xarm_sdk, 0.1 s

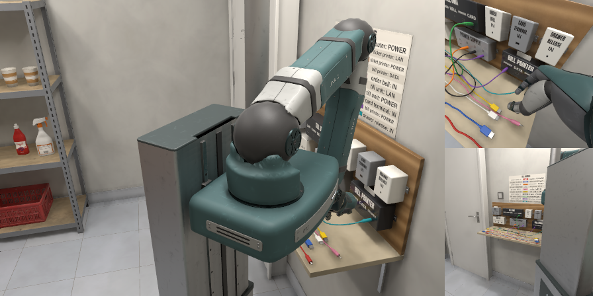R 71 418 1009, -34 29 -90, 57 82 5, 13, tips 15 27 125, 15 66 125, 6 44 74. Base. Camera 341 -522 1664, -53 74 -41, 82 57 -3
arm.set_servo_cartesian([70.6, 418.0, 1009.2, 176.8, -26.0, 146.7])
arm.set_gripper_position(112)
arm.move_thumb(15.5, 27.2, 124.8)
arm.move_index(15.4, 65.9, 125.4)
arm.move_middle(6.4, 43.8, 73.9)
base.move(0.0, 0.0, 0.0)

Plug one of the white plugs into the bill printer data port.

arm.set_servo_cartesian([65.2, 410.7, 997.0, 177.9, -33.1, 140.1])
arm.move_thumb(15.6, 27.0, 124.8)
arm.move_index(15.4, 66.6, 125.6)
arm.move_middle(6.3, 43.7, 74.0)
